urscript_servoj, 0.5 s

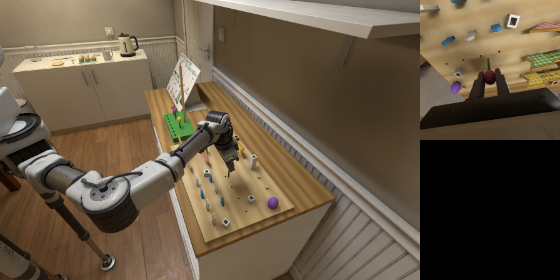R joints 57 96 -88 93 87 -80 37, 836 -99 939, 26 0 -97, 0 100 0, 23. Torso joints 621. Base. Camera 561 -578 1498, 29 73 -62, 93 -37 1
servoj([0.9936, 1.6733, -1.5344, 1.6154, 1.5178, -1.3883, 0.6394])
rq_move(203)
set_torso([0.621])
set_base([0.000, 0.000, 0.0000])

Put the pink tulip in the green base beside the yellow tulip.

servoj([0.8580, 1.7615, -1.4807, 1.7319, 1.5689, -1.4603, 0.8954])
rq_move(208)
set_torso([0.620])
set_base([0.000, 0.000, -0.0001])
